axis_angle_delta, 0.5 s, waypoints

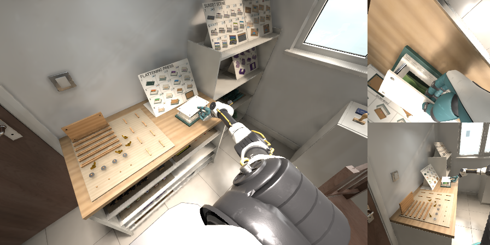R 544 -603 80, 99 11 -2, -2 -5 -100, 0, tips 14 40 124, 20 54 125, 4 53 125, -10 43 56, -22 42 51. Base. Head -40 46. Camera 55 -58 707, 53 -44 -72, -64 -77 0

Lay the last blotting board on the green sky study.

position: -0.2 0.1 -1.0; rotation: -0.40 0.87 0.29 0.4; thumb: 0.4 2.8 -1.3; index: 0.0 -1.5 -0.6; middle: 0.1 -1.3 -0.6; ring: 0.0 0.0 0.0; little: 0.1 -0.1 0.1
base: 0.0 0.0 0.0
